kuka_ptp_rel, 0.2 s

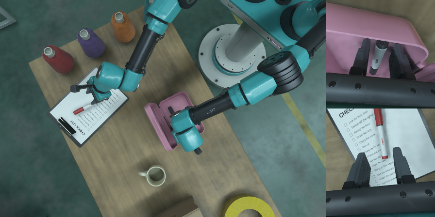R joints -1 64 55 -53 37 53, 931 -298 119, 54 -20 -82, -35 -94 0, 40. L joints -12 68 57 -6 62 -94, 778 62 23, -10 -24 -97, 94 -35 -1, 35. Camera 869 33 1128, -10 -8 -99, -68 74 1

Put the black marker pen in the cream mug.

R: PTP_REL {A1 -0.62, A2 -2.40, A3 2.54, A4 -0.27, A5 0.36, A6 0.71}
